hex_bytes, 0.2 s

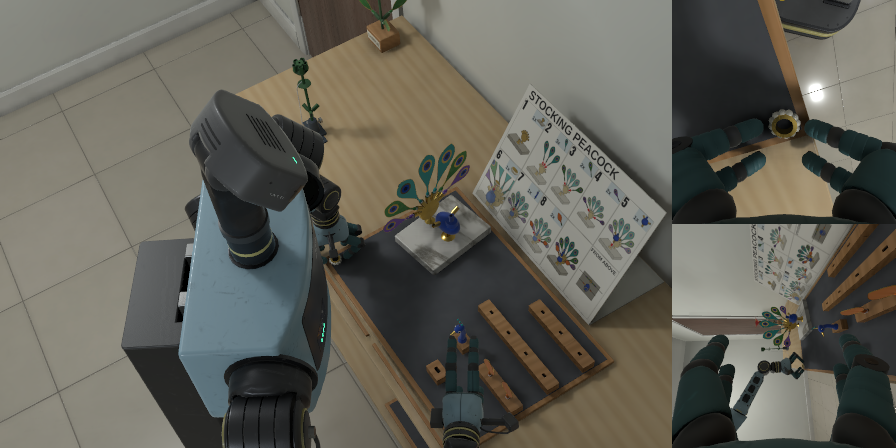R 31 1453 789, 13 20 97, 4 98 -21, 112, tips 19 -66 131, 19 66 131, -19 66 131, -19 -66 131. L -229 1665 1211, 1 100 0, -99 1 -16, 35, tips 19 26 110, 19 -26 110, -19 -26 110, -19 26 110. Base. Camera 1669, -11 78 61, 99 14 0

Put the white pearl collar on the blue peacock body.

800800800800800800000800800800800800800800800800800800800800800800800800800B7F8007D37F38008347F480083B7F48007D07F3800800800
